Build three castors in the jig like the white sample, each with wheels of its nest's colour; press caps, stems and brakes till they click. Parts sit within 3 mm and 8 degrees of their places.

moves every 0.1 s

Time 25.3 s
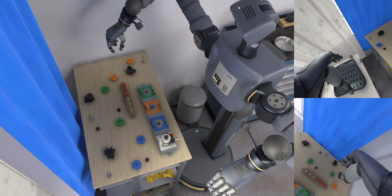C555 R462692452500600500410500456011t515528624i515565625m506544575r490540566l479539560e532645528 L567698301500600500590500544096t515512623i521394624m504394625r487393622l472396602e662680294

B500500571
B500500564
B500500554
R500500502 B500500543
L500499501 B500500530
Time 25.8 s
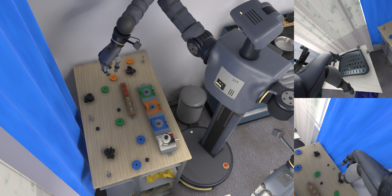C555 R460692418500600500422500437011t515528624i515565625m506544575r490540566l479539560e511645508 L595698294500600500578500563096t515512623i521394624m504394625r487393622l472396602e690680308

R500500502 L499499501 B500500515
R499500502 L498500501
hold
hold
hold
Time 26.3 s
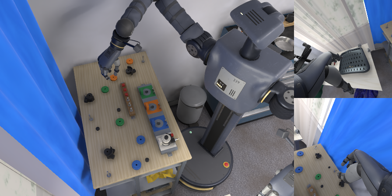C555 R459692415500600500424500435011t515528624i515565625m506544575r490540566l479539560e509645505 L598698294500600500576500565096t515512623i521394624m504394625r487393622l472396602e692680310

hold
hold
hold
hold
hold
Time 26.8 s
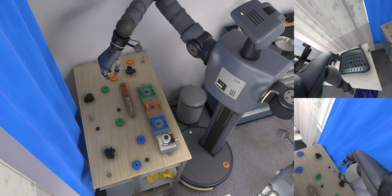C555 R460691415500600500424500435011t515528624i515565625m506544575r490540566l479539560e509645505 L598698294500600500576500565096t515512623i521394624m504394625r487393622l472396602e692680310

R496500503499501500500
R489500508498502501500
R479502515496504501500
R469505523495506501500e499521513
R460511531494508502500e500527516
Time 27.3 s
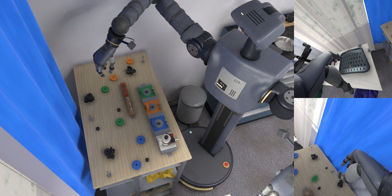C555 R451692420499600495420496440011t515528624i515565625m506544575r490540566l479539560e509652509 L599698294500600500576500565096t515512623i521394624m504394625r487393622l472396602e692680310

R455518537493509502500e499536517
R453529540494510501500e497543515
R453541540495509500500
R455553535496508500500e492555505
R460564527498507499500e492557499
